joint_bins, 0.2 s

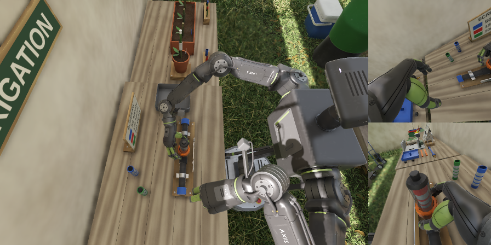R joints 103 12 -145 62 -160 -59 -55, 501 -5 106, -61 36 -71, 51 86 -1, 70, tips 15 4 124, 24 89 126, 6 89 126, -10 40 66, -21 39 60. L joints 125 55 -85 118 88 -99 71, 419 218 363, 0 0 -100, -99 -17 0, 75, tips 15 -2 124, 24 -92 126, 6 -92 126, -10 -40 66, -21 -39 59. Torso joints 402. Base. Camera 504 276 983, -1 -44 -90, -100 1 1

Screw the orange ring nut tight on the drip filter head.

112 110 130 82 116 81 122 187 128 128 128 128 128 128 128 128 128 128 128 128 128 128 128 128 128 128 128 128 128 128 200 128 128 128 128 128 128 128 128 128 128 128 128 128 128 128 128 128 128 128
